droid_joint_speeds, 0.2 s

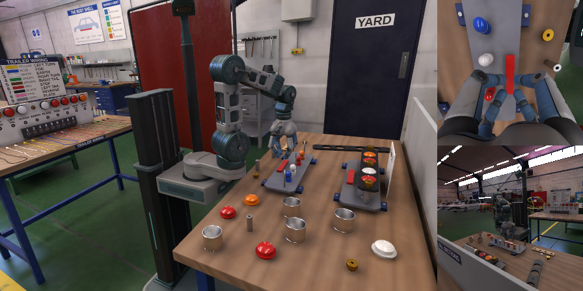R joints 7 -67 -7 128 0 59 -75, 358 211 88, 0 0 -100, -71 70 0, 27, tips 0 -24 157, 23 0 157, 0 23 157, -23 0 157. Torso joints 539. Base. Camera 642 -802 524, -48 80 -35, 87 49 -7

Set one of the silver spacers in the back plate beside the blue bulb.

[-0.01, -0.07, -0.10, 0.07, 0.00, 0.03, 0.08, 0.82, 0.000, 0.000, 0.000, 0.005, 0.000, 0.000, 0.000, 0.006, -0.001, -0.008, 0.000, 0.000, 0.000, 0.000, 0.000, 0.00]
